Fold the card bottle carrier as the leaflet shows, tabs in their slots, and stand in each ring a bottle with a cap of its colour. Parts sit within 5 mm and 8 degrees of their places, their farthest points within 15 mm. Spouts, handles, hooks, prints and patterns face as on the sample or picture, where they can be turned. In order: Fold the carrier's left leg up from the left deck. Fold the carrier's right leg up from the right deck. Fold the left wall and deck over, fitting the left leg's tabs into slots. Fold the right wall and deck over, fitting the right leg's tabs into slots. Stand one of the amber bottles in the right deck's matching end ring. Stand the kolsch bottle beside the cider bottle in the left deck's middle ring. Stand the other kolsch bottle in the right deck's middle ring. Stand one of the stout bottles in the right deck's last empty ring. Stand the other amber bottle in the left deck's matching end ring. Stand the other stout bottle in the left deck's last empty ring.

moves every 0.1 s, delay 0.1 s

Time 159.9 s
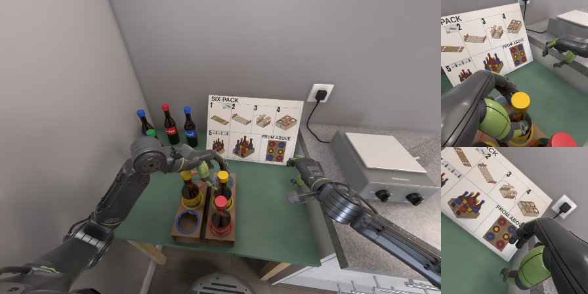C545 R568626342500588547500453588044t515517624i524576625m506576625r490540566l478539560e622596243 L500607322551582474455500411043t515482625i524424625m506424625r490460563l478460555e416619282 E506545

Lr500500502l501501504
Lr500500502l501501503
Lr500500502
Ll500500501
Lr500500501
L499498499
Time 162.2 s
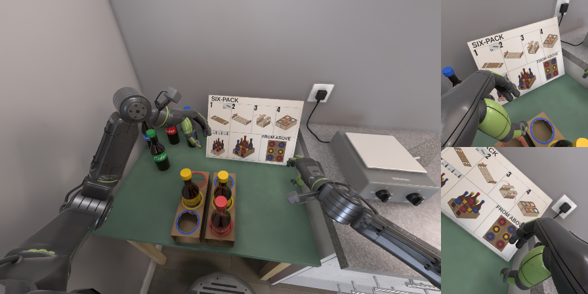C545 R568626342500588547500453588044t515517624i524576625m506576625r490540566l478539560e622596242 L486591353549586484470499405044t515482625i524424625m506424625r490460566l478461560e416604300 E506545

L488498526501495501500
L488497526501495502500
L488497526501495502500
L488497526501496502500
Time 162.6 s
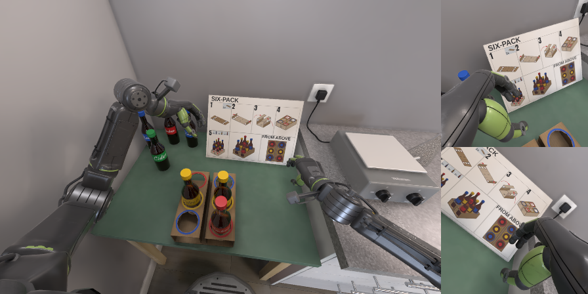C545 R568626342500588547500453588044t515517624i524576625m506576625r490540566l478539560e622596242 L481590365548587488477499403044t515482625i524424625m506424625r490460566l478461560e416600303 E506545

L488498526501496502500
L489498526501495502500
L489498526501495501500
L488498527501495501500
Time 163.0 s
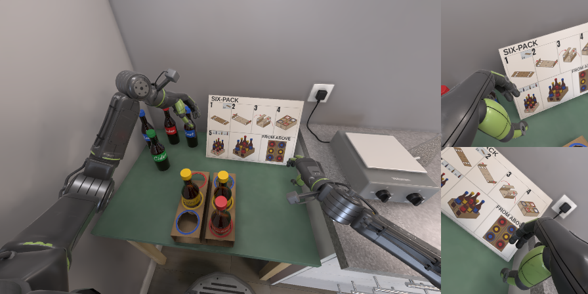C545 R568626342500588547500453588044t515517624i524576625m506576625r490540566l478539560e622596242 L477590376546588491482499402044t515482625i524424625m506424625r490460566l478461560e417596306 E506545

L484499535501495502500
L481500543501495502500
L481503544501496502500
L482505542501497501500
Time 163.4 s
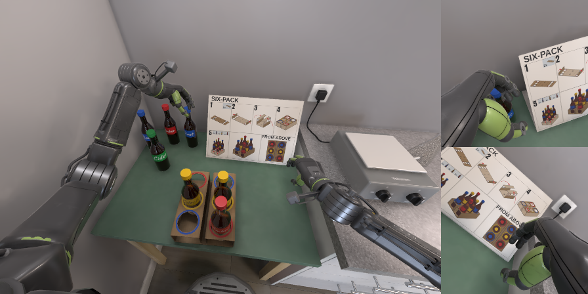C545 R568626342500588547500453588044t515517624i524576625m506576625r490540566l478539560e622596242 L470590393544589495489500401044t515482625i524424625m506424625r490460566l478461560e420589311 E506545

L483507539
L484507536
L488506527
L493504518
